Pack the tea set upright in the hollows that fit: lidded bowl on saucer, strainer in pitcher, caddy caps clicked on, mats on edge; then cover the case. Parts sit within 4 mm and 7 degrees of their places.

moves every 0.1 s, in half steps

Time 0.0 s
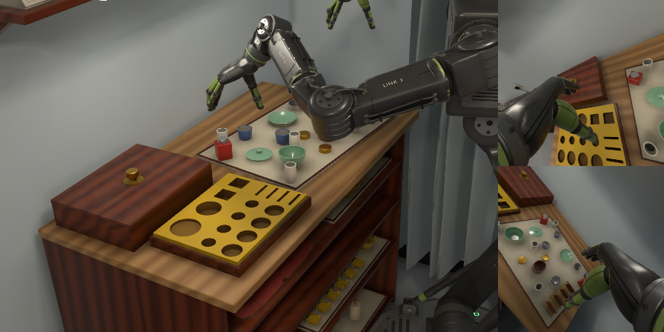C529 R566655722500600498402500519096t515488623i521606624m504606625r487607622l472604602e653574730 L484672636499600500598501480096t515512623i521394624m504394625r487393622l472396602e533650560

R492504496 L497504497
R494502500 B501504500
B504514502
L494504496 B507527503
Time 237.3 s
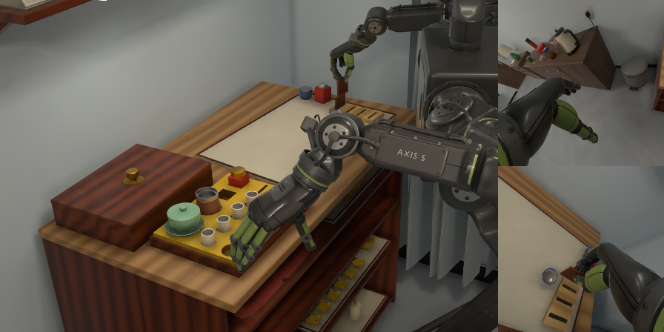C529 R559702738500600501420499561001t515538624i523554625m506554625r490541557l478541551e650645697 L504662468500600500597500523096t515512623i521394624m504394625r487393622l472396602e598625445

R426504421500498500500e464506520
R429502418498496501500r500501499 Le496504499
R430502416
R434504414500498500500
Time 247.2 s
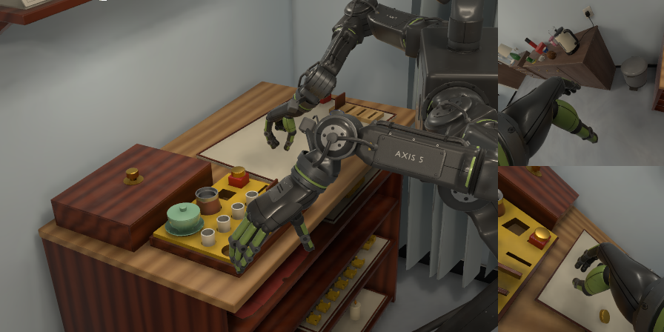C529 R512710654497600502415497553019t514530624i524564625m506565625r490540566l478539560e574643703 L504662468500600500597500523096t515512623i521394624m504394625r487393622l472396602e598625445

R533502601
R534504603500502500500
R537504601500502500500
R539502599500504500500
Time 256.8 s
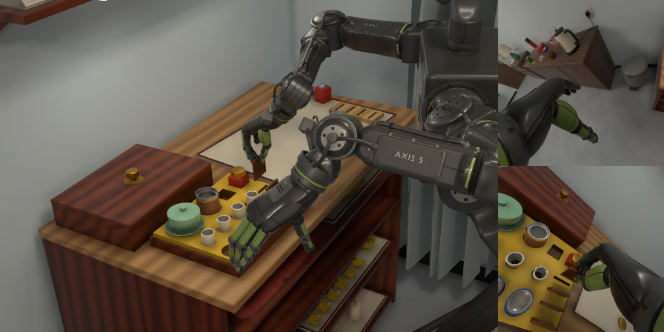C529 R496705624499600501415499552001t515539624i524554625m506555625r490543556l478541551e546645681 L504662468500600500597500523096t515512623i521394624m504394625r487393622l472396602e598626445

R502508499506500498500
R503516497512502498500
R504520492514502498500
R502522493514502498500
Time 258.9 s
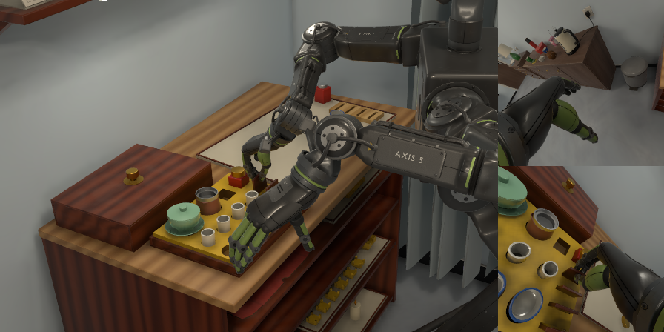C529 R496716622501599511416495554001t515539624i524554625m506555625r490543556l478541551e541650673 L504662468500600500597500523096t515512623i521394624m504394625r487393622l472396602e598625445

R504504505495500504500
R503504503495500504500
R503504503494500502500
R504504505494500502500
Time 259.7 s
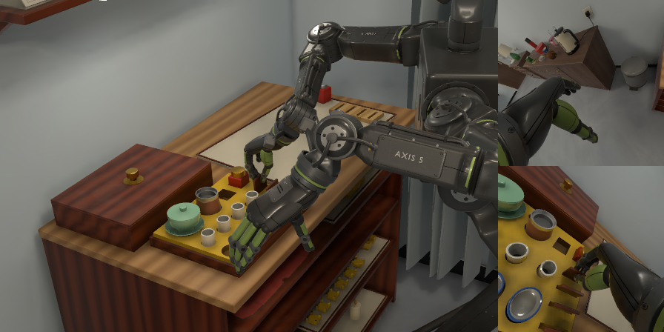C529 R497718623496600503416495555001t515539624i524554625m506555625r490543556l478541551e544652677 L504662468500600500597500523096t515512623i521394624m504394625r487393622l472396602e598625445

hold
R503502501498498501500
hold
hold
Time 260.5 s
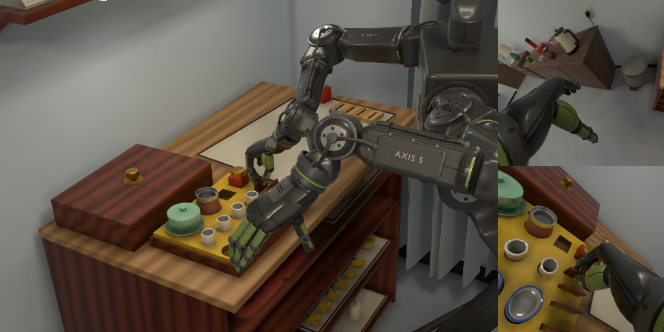C529 R497721623495600501416495555001t515539624i524554625m506555625r490543556l478541551e545654678 L504662468500600500597500523096t515512623i521394624m504394625r487393622l472396602e598625445

R503512503
hold
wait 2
Rt501509497i499495498m500496498
Rt501500500i500499500m500499500
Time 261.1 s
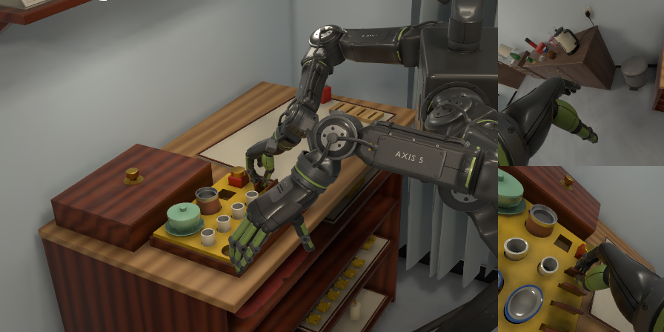C529 R497722623495600501416495555001t515539624i524554625m506555624r490543556l478541551e546654679 L504662468500600500597500523096t515512623i521394624m504394625r487393622l472396602e598625445

Rt500498500i500502500m500502500
Rt500496500i500504500m500504500
Rt500496500i500505500m500505500
Rt500497500i500505500m500503500
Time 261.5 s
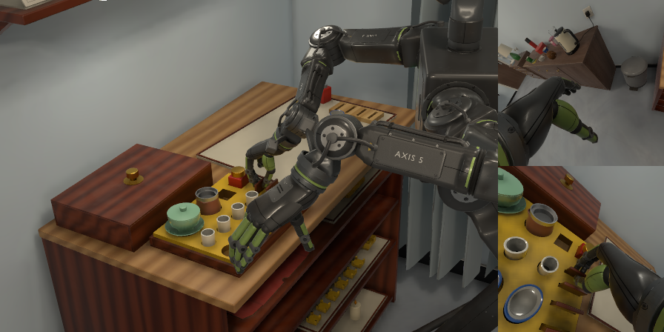C529 R497722624495600501416495555009t515535624i524558625m506559625r490543556l478541551e546654679 L504662468500600500597500523096t515512623i521394624m504394625r487393622l472396602e598625445

Rt500498500r500500503l501498503
Rm500501500r500497506l501498505
R503490501t500499500r500499504l500499504
R501472502m500501501r500498505l500500502e500476506
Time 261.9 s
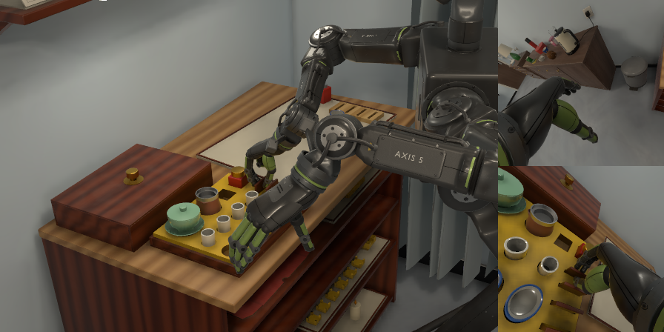C529 R497721623495600501416495554013t515533624i524562625m506561625r490541561l479539555e546654679 L504662468500600500597500523096t515512623i521394624m504394625r487393622l472396602e598625445

R501448502r500499505l500500502e497458505
R503424501r500499503
R503414501r500500502l500500502
R506418504
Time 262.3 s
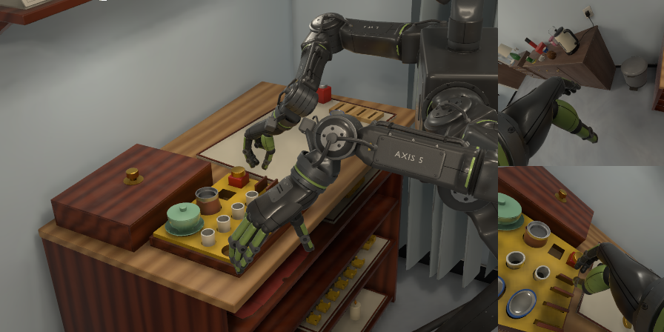C529 R497706624495600501416495555014t515532624i524562625m506562626r490540565l478539557e546645681 L504662468500600500597500523096t515512623i521394624m504394625r487393622l472396602e598625445

R513438521500496500500t500488500i500512500m500512500l500500502
R526464546500488500500t500478500i499520500m500519500e545468548
R539486569499482498500i499519500m500519500l501500501e576478570 Le498498501
R551498584499478498500e600488581
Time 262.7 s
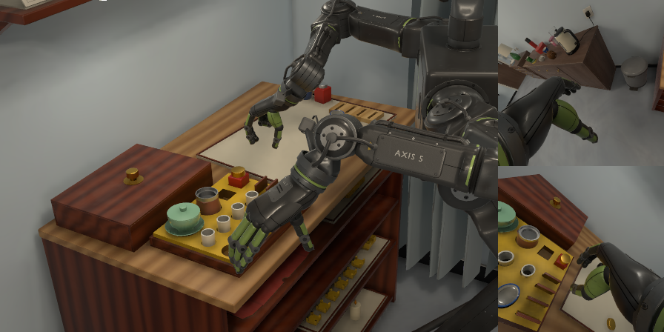C529 R501696630495600501413495549044t515517625i524577626m506576626r490540566l478539559e556639691 L503662468500600500597500523096t515512623i521394624m504394625r487393622l472396602e598624445

R561504589499476498500e620500578
R561500589500476500500e634496570
R562504587500478500500
R565502584500478500500
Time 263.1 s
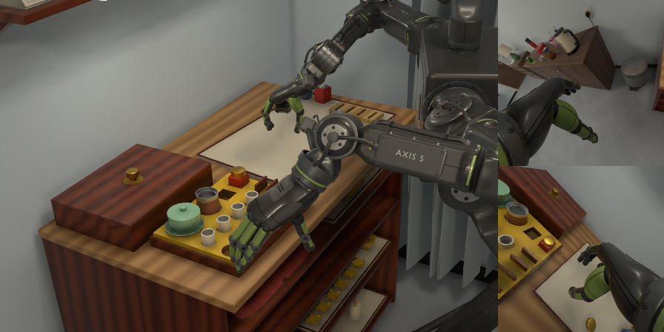C529 R515696652496600500405496531058t515510624i523583625m506584626r490540566l479539559e585640707 L504662468500600500597500523096t515512623i521394624m504394625r487393622l472396602e598625445

R569502583499476498500
R571504582501476497500
R572504579501476497500
R576504576499476498500
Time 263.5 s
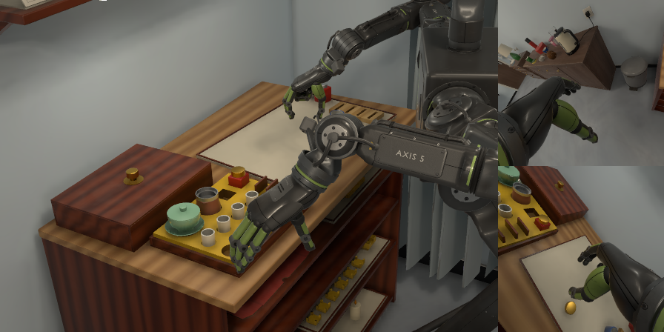C529 R531696669497600499401497513058t515510624i523583625m506584626r490540566l479539559e620643709 L504662468500600500597500523096t515512623i521394624m504394625r487393622l472396602e598625445

R577504574499476498500e639516461
R580504571502476499500e625514451
R581504568502476499500e607508446
R583504566499476498500e589508445
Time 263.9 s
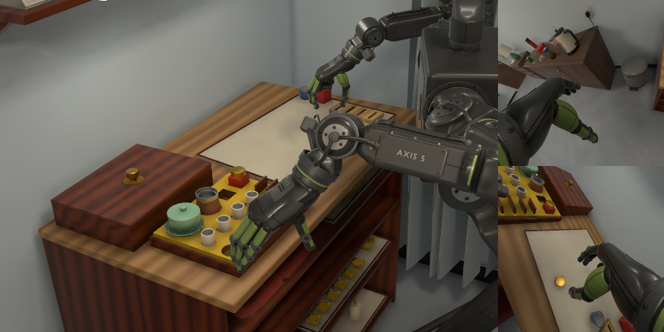C529 R548696685497600499400497495058t515510624i523583625m506584626r490540566l479539559e648645698 L504662468500600500597500523096t515512623i521394624m504394625r487393622l472396602e598625445

R581504562499476498500
R582502557501476497500
R576504551501478497500
R566504541499480498500e530514469
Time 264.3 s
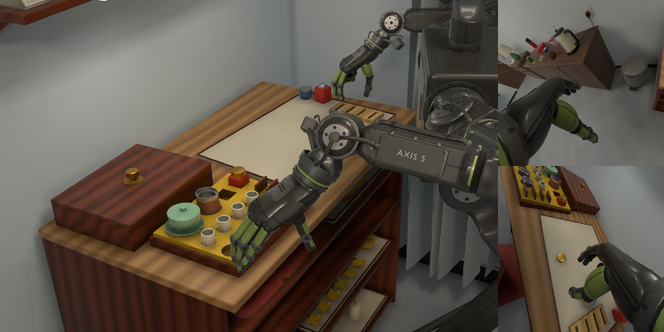C529 R566696698497600499402497479058t515510624i523583625m506584626r490540566l479539559e662647688 L504662468500600500597500523096t515512623i521394624m504394625r487393622l472396602e598625445

R553504533499484498500e522518476
R540504525499488498500
R524512515499492498500
R509522508
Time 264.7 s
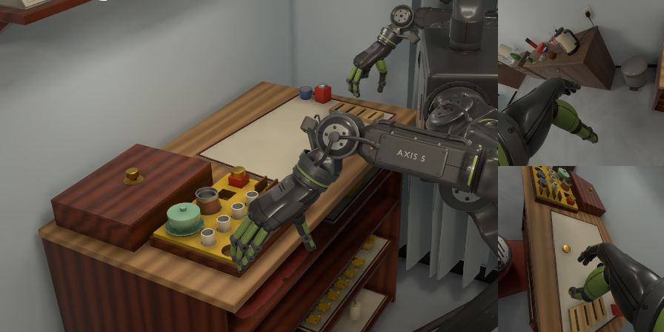C529 R575697703498600498405497470058t515510624i523583625m506584626r490540566l479539559e666650684 L504662468500600500597500523096t515512623i521394624m504394625r487393622l472396602e598625445

R501520504
hold
hold
R497504499
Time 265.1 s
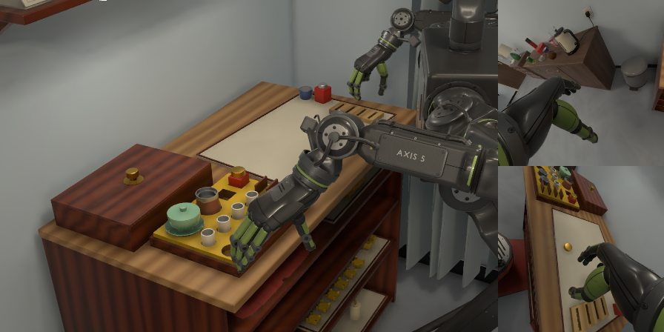C529 R576699704498600498405498469058t515510624i523583625m506584626r490540566l479539559e666650683 L504662468500600500597500523096t515512623i521394624m504394625r487393622l472396602e598625445

hold
B501500505
B505498518
B511496535
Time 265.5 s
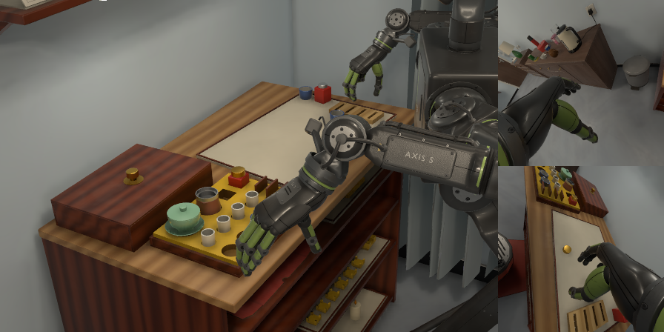C529 R571699703498600498406498466058t515510624i523583625m506584626r490540566l479539559e663650685 L507662465499600500596500527096t515512623i521394624m504394625r487393622l472396602e600625445

B516494550
B518493558
B518493558
B516494552
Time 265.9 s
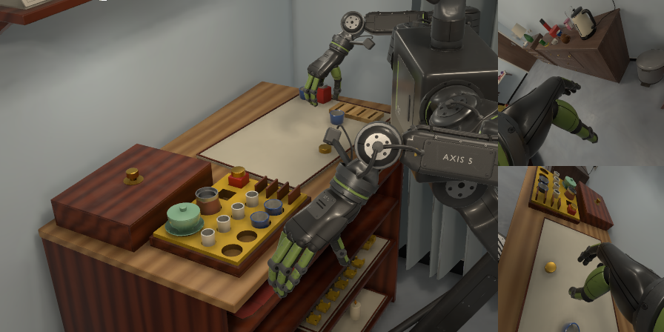C529 R541700699499600498413498450058t515510624i523583625m506584626r490540566l479539559e636650697 L519662454500600500590500543096t515512623i521394624m504394625r487393622l472396602e614625450

B512495540
R502500498502500500500 B506498522
hold
hold
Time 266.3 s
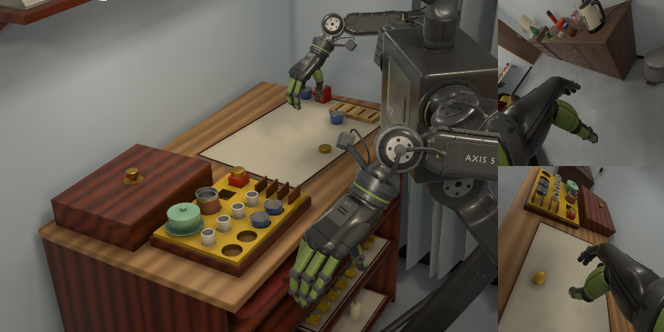C529 R532700696499600499416499445058t515510624i523583625m506584626r490540566l479539559e623650700 L525662450500600500588500548096t515512623i521394624m504394625r487393622l472396602e622625453

hold
hold
hold
R507508516500494500500
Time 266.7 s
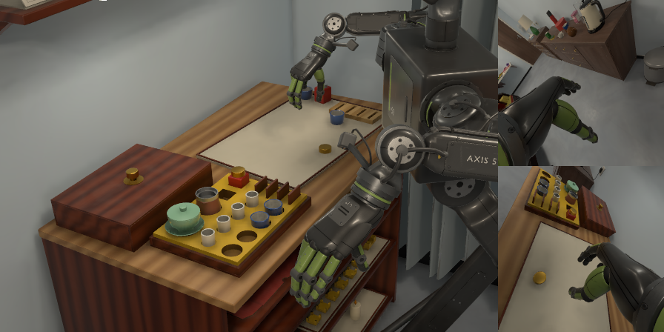C529 R532700696499600499417498445058t515510624i523583625m506584626r490540566l479539559e624650700 L525662450500600500588500548096t515512623i521394624m504394625r487393622l472396602e622625452

R520512533500486500500
R533516552500476500500
R544522570500470500500
R548524580502468500500
